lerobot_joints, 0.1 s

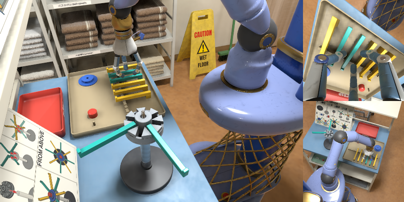R joints 4 35 -36 109 29 45 -146, 427 -235 63, -1 0 -100, 1 100 0, 40, tips 0 -28 147, 24 14 147, -24 14 147. Torso joints 501. Base. Camera 574 536 585, -23 -72 -66, -95 32 -2
{"j1.pos": 4.1, "j2.pos": 35.0, "j3.pos": -36.4, "j4.pos": 109.3, "j5.pos": 28.5, "j6.pos": 45.5, "j7.pos": -145.5, "grip.pos": 28, "thumb_x.pos": 0.0, "thumb_y.pos": -28.1, "thumb_z.pos": 146.5, "index_x.pos": 24.3, "index_y.pos": 13.8, "index_z.pos": 146.7, "middle_x.pos": -24.2, "middle_y.pos": 14.2, "middle_z.pos": 146.8, "t1.pos": 501.0, "forward.pos": 0.0, "left.pos": 0.0, "turn_left.pos": 0.0}

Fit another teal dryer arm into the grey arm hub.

{"j1.pos": 4.8, "j2.pos": 36.4, "j3.pos": -35.4, "j4.pos": 109.6, "j5.pos": 29.7, "j6.pos": 43.9, "j7.pos": -145.5, "grip.pos": 21, "thumb_x.pos": 0.0, "thumb_y.pos": -22.8, "thumb_z.pos": 146.5, "index_x.pos": 19.9, "index_y.pos": 11.8, "index_z.pos": 146.7, "middle_x.pos": -19.8, "middle_y.pos": 11.8, "middle_z.pos": 146.8, "t1.pos": 501.0, "forward.pos": 0.0, "left.pos": 0.0, "turn_left.pos": 0.0}
